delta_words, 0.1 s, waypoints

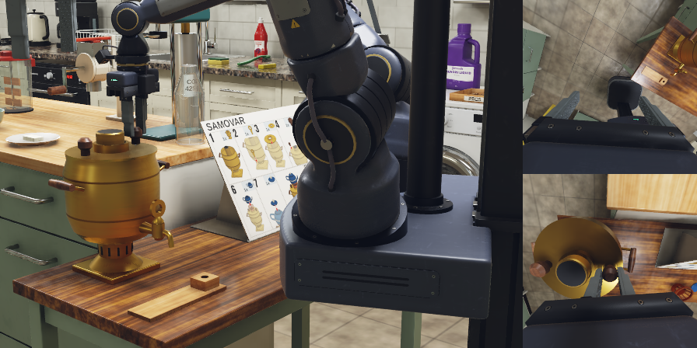R -260 282 1581, 0 100 0, 52 0 85, 27. L -289 75 1058, 0 100 0, 27 0 96, 110. Base. Camera 1289, 0 23 97, 100 0 0

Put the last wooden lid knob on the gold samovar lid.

R near 1 cw 52 close 27 L right 0 tipaway 0 B500501500
